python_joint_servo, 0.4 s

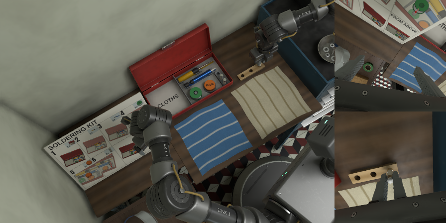R joints 118 40 -123 112 -69 15 -3, 492 -309 55, -1 0 -100, -32 -95 0, 13. L joints 135 23 -131 85 -74 42 142, 568 280 224, 0 0 -100, 0 -100 0, 110. Torso joints 655. Base. Camera 205 370 1428, 31 -16 -94, -74 -66 -13
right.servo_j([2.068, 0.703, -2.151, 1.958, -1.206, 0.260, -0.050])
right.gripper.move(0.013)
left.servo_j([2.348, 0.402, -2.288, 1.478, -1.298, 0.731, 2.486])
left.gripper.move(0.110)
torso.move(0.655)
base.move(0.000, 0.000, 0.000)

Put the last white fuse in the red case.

right.servo_j([2.109, 0.552, -2.123, 1.804, -1.225, 0.389, -0.050])
right.gripper.move(0.008)
left.servo_j([2.345, 0.399, -2.292, 1.469, -1.298, 0.733, 2.481])
